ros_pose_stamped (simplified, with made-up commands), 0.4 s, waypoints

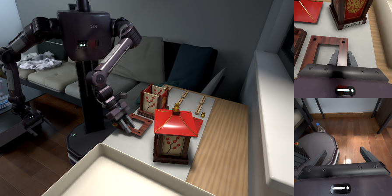R 103 -365 523, 58 58 -57, 71 -71 0, 110. L 628 69 797, 56 41 -72, 59 -80 0, 29. Base. Camera 1232 -169 1338, -77 40 -50, 44 90 5
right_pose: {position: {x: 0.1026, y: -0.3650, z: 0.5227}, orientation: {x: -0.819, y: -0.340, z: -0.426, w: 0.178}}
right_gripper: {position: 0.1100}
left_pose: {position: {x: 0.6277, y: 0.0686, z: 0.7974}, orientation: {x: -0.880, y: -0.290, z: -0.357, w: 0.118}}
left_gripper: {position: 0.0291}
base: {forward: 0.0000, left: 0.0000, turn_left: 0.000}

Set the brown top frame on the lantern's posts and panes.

right_pose: {position: {x: 0.1024, y: -0.3652, z: 0.5226}, orientation: {x: -0.819, y: -0.341, z: -0.426, w: 0.177}}
left_pose: {position: {x: 0.6215, y: 0.0791, z: 0.9422}, orientation: {x: -0.880, y: -0.290, z: -0.357, w: 0.118}}
left_gripper: {position: 0.0000}
base: {forward: 0.0000, left: -0.0001, turn_left: 0.000}
